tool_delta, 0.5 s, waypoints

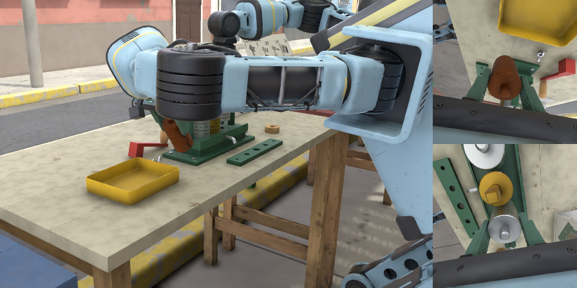R 21 260 1262, 0 100 0, -82 0 57, 49. L -95 276 992, 32 83 46, -83 2 56, 49. Base. Camera 1201, 0 30 95, 100 -1 0

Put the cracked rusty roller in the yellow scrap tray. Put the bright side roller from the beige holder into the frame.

R499500497500500500481 L580537458498477499481 B500500500
